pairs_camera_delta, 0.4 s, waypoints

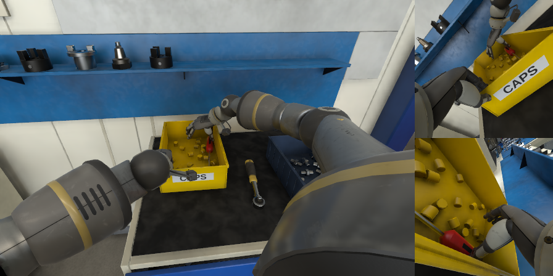R -27 0 795, -6 62 78, -99 -14 4, 81, tips 12 -8 104, 18 87 105, 3 87 105, -10 87 102, -23 86 87. L -111 98 568, -4 65 76, 11 76 -64, 0, tips 13 -33 104, 21 -44 106, 5 -44 105, -9 -36 47, -18 -35 42. Camera 1263, 0 -85 -53

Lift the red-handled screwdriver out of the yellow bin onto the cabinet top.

R: position x=+1 y=+4 z=+2 rotation rx=+0.0 ry=+0.0 rz=-0.1 grip=-9 thumb thumb_x=+1 thumb_y=+7 thumb_z=+1 index index_x=+0 index_y=-4 index_z=+0 middle middle_x=+0 middle_y=-5 middle_z=+0 ring ring_x=+0 ring_y=-5 ring_z=+0 little little_x=+0 little_y=-4 little_z=+2 | L: position x=+0 y=+0 z=+0 rotation rx=+0.1 ry=+0.0 rz=+0.1 thumb thumb_x=+4 thumb_y=-30 thumb_z=-17 index index_x=-6 index_y=+17 index_z=-8 middle middle_x=-1 middle_y=+14 middle_z=-9 ring ring_x=+0 ring_y=+0 ring_z=+0 little little_x=+0 little_y=+0 little_z=+0
